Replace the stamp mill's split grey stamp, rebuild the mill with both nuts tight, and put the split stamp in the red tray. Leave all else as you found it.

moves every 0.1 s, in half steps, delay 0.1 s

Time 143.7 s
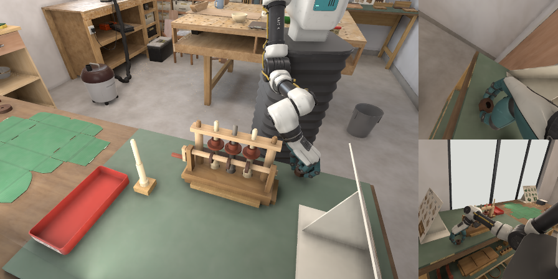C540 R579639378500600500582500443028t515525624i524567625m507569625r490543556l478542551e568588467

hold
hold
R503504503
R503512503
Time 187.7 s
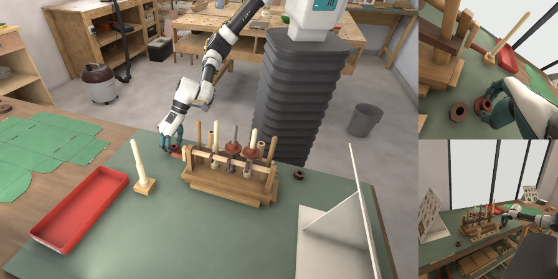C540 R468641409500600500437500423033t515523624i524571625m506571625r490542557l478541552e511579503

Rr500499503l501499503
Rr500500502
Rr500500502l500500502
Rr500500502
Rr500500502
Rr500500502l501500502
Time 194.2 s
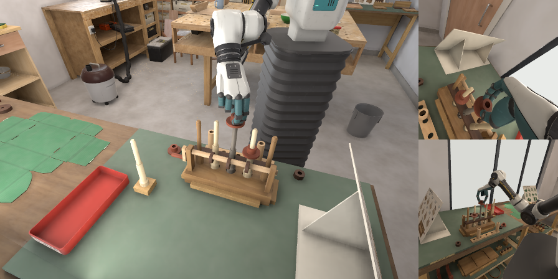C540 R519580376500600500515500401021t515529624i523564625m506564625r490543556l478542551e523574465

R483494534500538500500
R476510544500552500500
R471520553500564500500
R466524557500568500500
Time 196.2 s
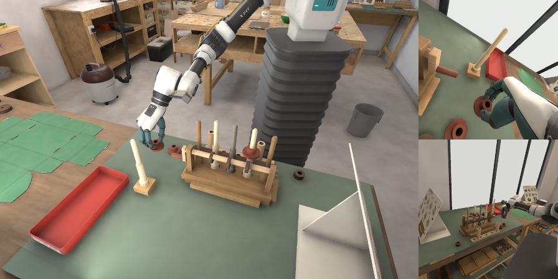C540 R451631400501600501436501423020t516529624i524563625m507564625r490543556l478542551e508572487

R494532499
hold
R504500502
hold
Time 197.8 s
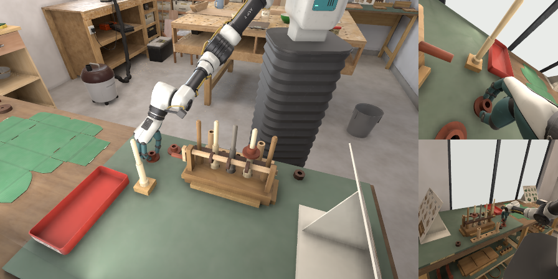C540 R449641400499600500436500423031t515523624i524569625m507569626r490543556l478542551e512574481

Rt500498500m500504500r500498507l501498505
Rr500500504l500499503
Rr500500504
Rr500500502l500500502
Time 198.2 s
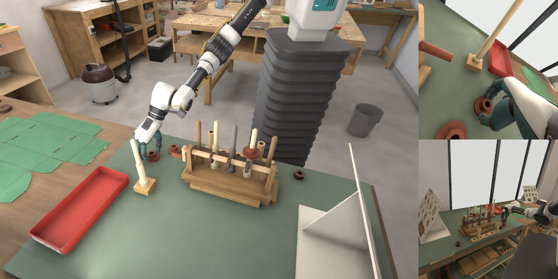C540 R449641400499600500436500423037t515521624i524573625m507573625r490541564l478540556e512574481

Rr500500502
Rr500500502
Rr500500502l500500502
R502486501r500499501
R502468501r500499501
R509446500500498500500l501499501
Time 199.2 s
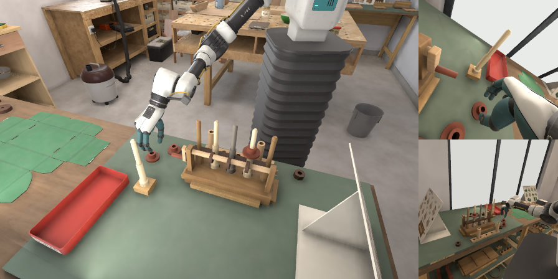C540 R456625397499600500443499418037t515521624i524573625m507573625r490540566l479539560e506572490

R592428470501474498500
R592426470501472498500
R590428469501472498500
R590426469500472500500
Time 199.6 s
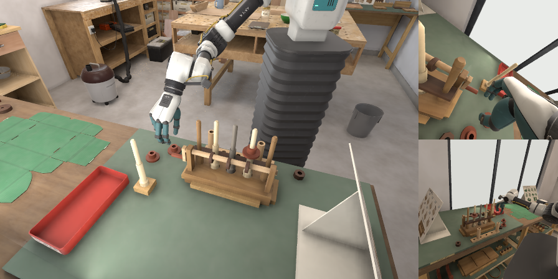C540 R474611391499600500459500409037t515521624i524573625m507573625r490540566l479539560e505571491

R592426468500472500500
R592424470501472498500
R592426470501474498500
R592426470500474500500
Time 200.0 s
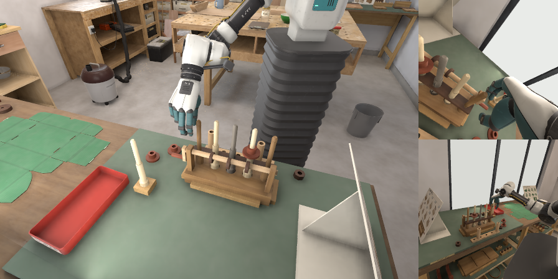C540 R494595384499600500479500402037t515521624i524573625m507573625r490540566l479539560e509573484

R592430468500472500500
R595436467500470500500
R599446467501470498500
R605460465501470498500
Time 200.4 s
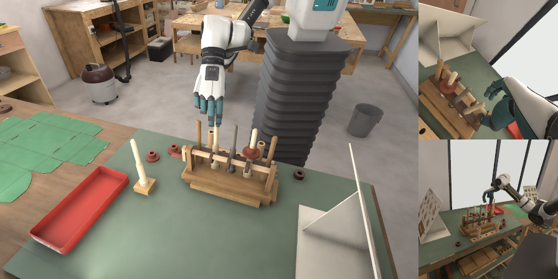C540 R510585378499600500496500400037t515521624i524573625m507573625r490540566l479539560e520575471

R607472464500468500500
R599496467500470500500
R578528475500478500500
R552554486500486500500
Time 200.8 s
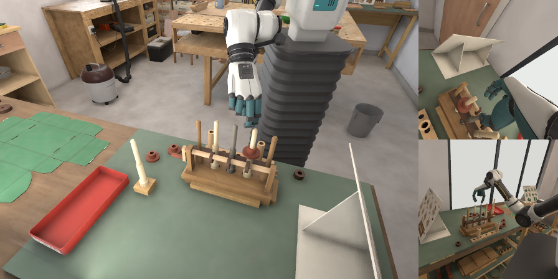C540 R530586371500600500517500401037t515521624i524573625m507573625r490540566l479539560e536578461

R524568495
R505564502
R500552504
R501532503
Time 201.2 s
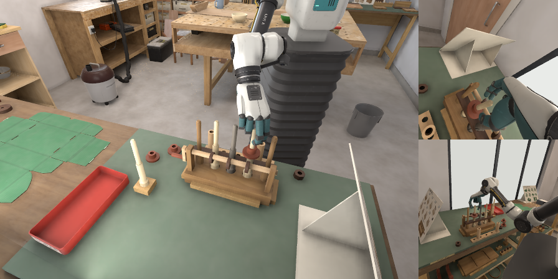C540 R532597371500600500518500402037t515521624i524573625m507573625r490540566l479539560e540582464

hold
R504500502
hold
hold
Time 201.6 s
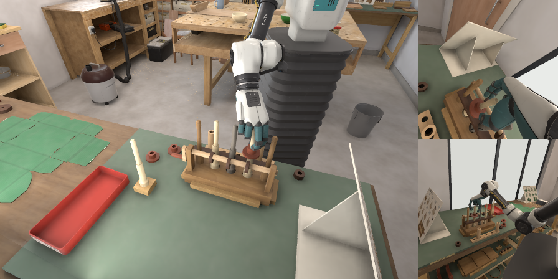C540 R532599371500600500518500402037t515521624i524573625m507573625r490540566l479539560e541583465

hold
R502512501
R502528501
R504538502
R504532502t500504500i500495500m500494500
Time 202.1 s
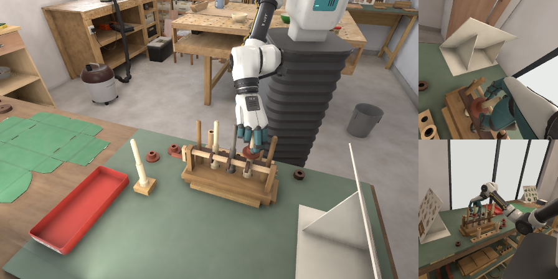C540 R532604371500600500518500402037t515521624i524573625m507573625r490540566l479539560e541584466

R504518502i500491500
Rt500504500i500496500
Rt500504500i500496500m500495499
R501496503i500498500m500496500
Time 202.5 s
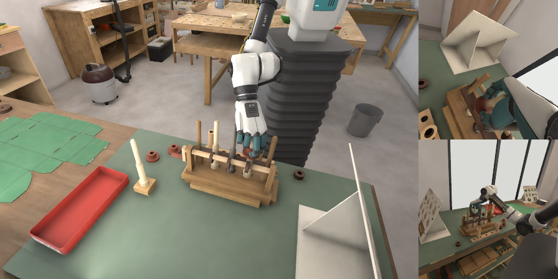C540 R532607370500600500518500402026t515526624i524567625m507567625r490540566l479539560e542585467

Rt500503500
Ri499500500m499499500
Rt500507498i499498499m499497498r500500498l500501498
Rt500511497i499496499m499495498r500500497l500500497
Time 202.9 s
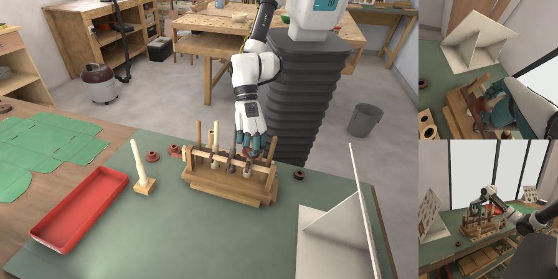C540 R532607371500600500518500402023t516528624i523565625m506565625r490540566l479539559e542585467

Rt500511497m500494498l501500497
Ri500495499m500493498r500500497l501500497
Rt500510498r500500497
Ri499495499l500500498
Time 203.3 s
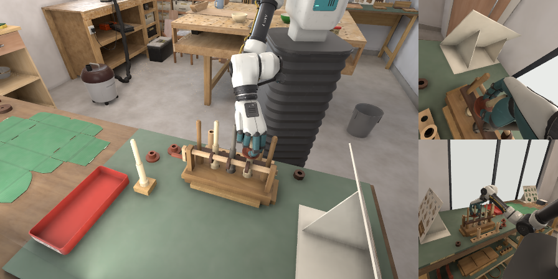C540 R532607371500600500518500402020t515529624i524564625m506564625r490540562l479539556e542585467

Rr500500497l500500498
hold
Rr500500497l500501498
R502486501t500509498i500497499m500495498l500501498
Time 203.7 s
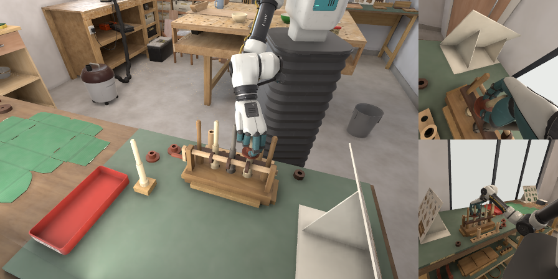C540 R532607371500600500518500402020t515529624i523563625m506564625r491540559l479540553e542585467

R502468501t500508498r500501498
R502444501t500507498l500501499
R503426503l500501499
R503414503r499501499
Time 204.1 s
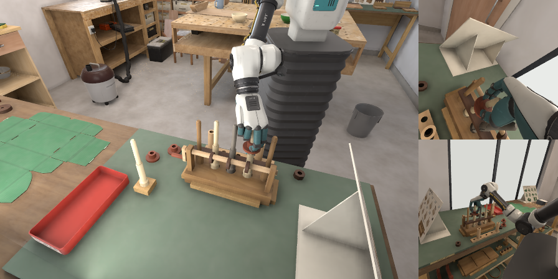C540 R532598370500600500518500402021t515528624i524563625m506564625r491541557l478541552e541583465

R503410503t500509498l500501499
R504416502501498498500t500511497i499496499m500494498r499501499
R509426500501496498500r500502499
R522446499500492500500t500512497i499495499m500493498
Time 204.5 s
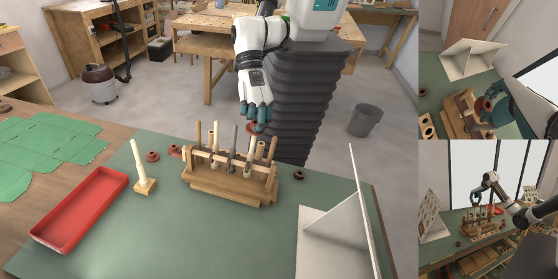C540 R533580370500600500520500402020t515529624i523563625m506564625r490542556l478542551e539577458

R541468496500486500500
R562492492500478500500
R583510486500470500500t500510498i499496499
R596528485500464500500t500509498i500497499m500495498
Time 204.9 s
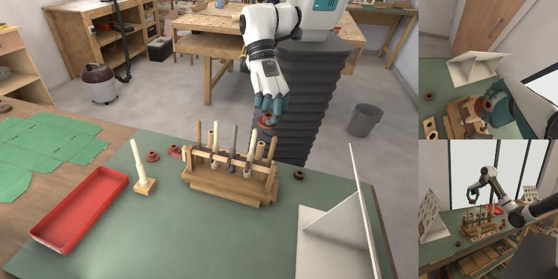C540 R543579368500600500533500405020t515529624i523563625m506564625r490543556l478542551e547577454

R605542485500460500500t500508498
R602556486500460500500t500506498i500498499m500496498
R593566486500464500500t500505499i499499500m500496499r500500501l500499501
R584580487500468500500m500497499r500499502l501499502
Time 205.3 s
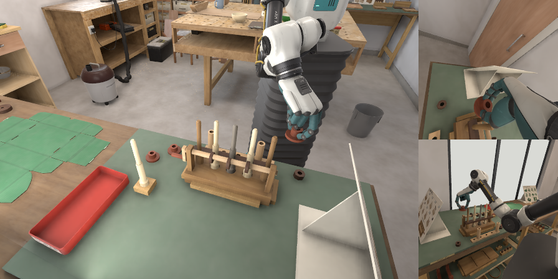C540 R563590365500600500557500418021t515528624i524563625m507564625r490543556l478542551e561578452

R576592490498472499500t501509498i499497499m500495498
R569596491498476499500r499500500l501500500
R565598491498476499500t501508498l500501499
R563596490499476502500r500501498
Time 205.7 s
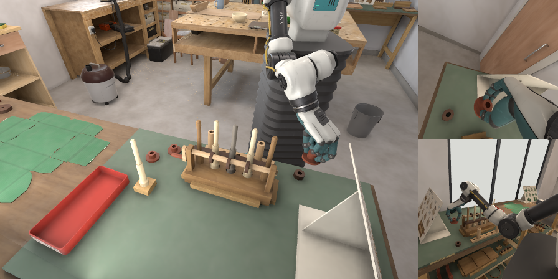C540 R577610362500600500571500429021t515528624i523563625m507564625r490542557l479541552e570579453

R563598490499476502500t500509498
R560592491498478499500t500510497m499494498
R551584494498482499500i500496499
R534570497498488499500
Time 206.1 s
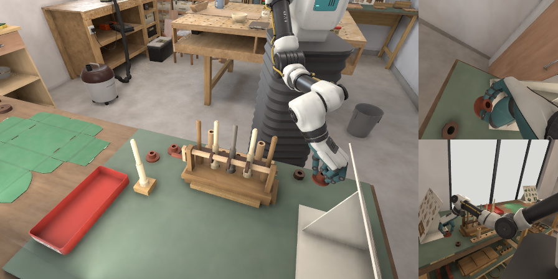C540 R588629360500600501581500441020t516529624i523563625m506564625r490543556l478542551e574576451

R518552499t500511498
R508532501498498499500t500512497i499495499m500493497
R504512502
Rt500511497
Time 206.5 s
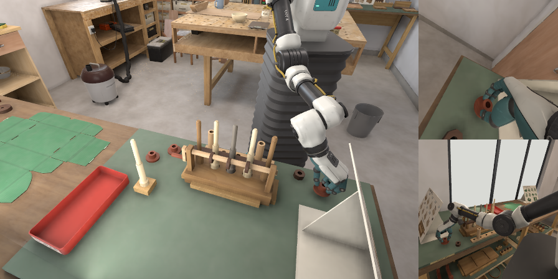C540 R591637360501600500583500444020t515529624i524563625m506564625r490543556l478542551e575574449

Rt500509498i499496499m500494498
Rt500508498i499497499m500495498
R502496501t500507498
Rt500506499i500498500m500496499
hold
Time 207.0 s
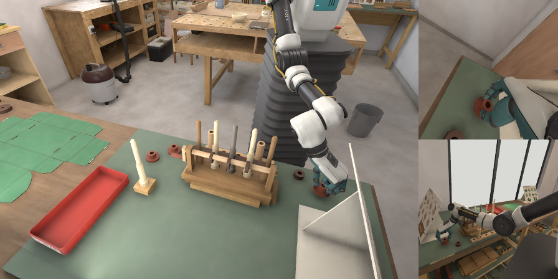C540 R591637360501600500582500443021t515528624i523563625m506564625r490543556l478542551e575574449

Rt500508498r500500501
R501498503t500506498l500499501
R504504502499500502500t500504499i500499499m500497499r500499502
R505512502t499503499r500499502l501499502
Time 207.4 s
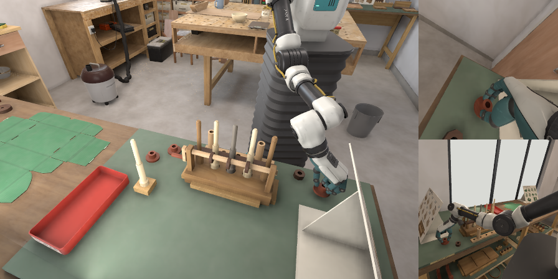C540 R591638360500600500582499443021t515528624i524563626m506564626r490543557l478541552e575574449

R505516502r500499503l501499503
R503514503t500504499r500500501l501500501
R502506501t500502500i500499500m500499500r500500499l500500499
R502500501t500499500i500501500m500501500
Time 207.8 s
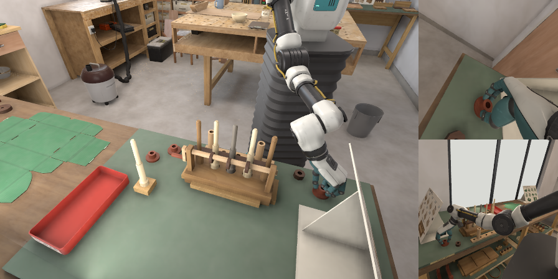C540 R591641360500600500582500443021t515528624i524563625m507564626r490542560l479540554e575573448

Rt500497500i500504500m500504500l499500499
Rt500495500i500506500m500506500
Rt500493500i500508501m500508500r500500502l500500502
Rt500496500r500500504
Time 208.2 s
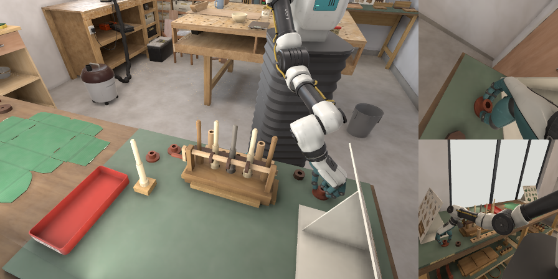C540 R591641360500600500582500443030t515524624i524568625m507569626r490542558l478541553e575573448

Rr500499504l501499505
Ri500501500r500500502
Rm500500499r500500502l501499504
Rr500500502
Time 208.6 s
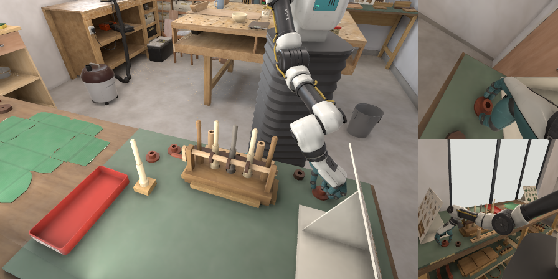C540 R591641360500600500582500443037t515521624i524572626m507573626r490541562l478539558e575573448

hold
Rr500500502l500500501
Rr500500502
hold
Rr500499501
R501486503
R501470503
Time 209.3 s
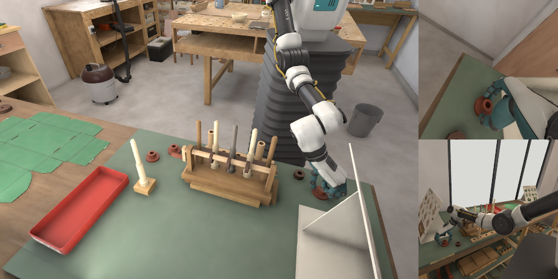C540 R591641360500600500582500443037t515521624i524572626m507573625r490540566l479539559e575573448

R496446505
R483428510
R462416518t500503499i500497499m500499500
R439416526t501514497i499492498m500494498r500500498l500500498
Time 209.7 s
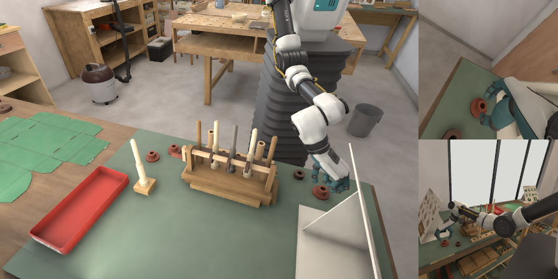C540 R589630361500600499582500443037t515521624i524572626m507573625r490540566l479539559e574577452

R422418529t501505500i500497500m500498500r499500500l501500500
R417420531t501515497i499492499m499493499r500500498l500500498
R417418531t500500501i500500501m500499501r500500501l500500501
R418420532t499494501i500502500m500500501
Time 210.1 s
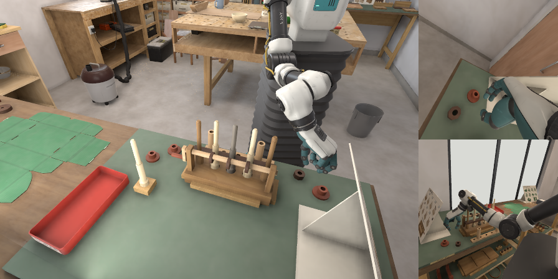C540 R574614366500600499582500443019t516533622i523565625m506568624r490540565l479539558e563580455

R419418530t499490502
R419418530
R417418529
R417420529502504501500
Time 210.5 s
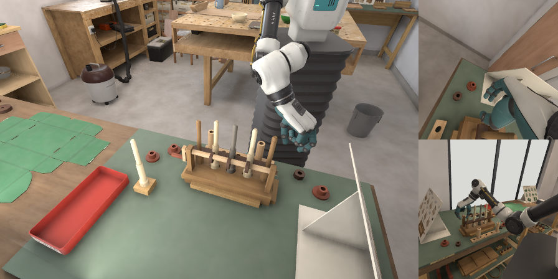C540 R557599372500600499582500443030t515525624i523569625m506569625r490540566l478539559e547579456

R414426528501514498500
R412434523499530497500
R412448516497546497500
R423468506495558498500
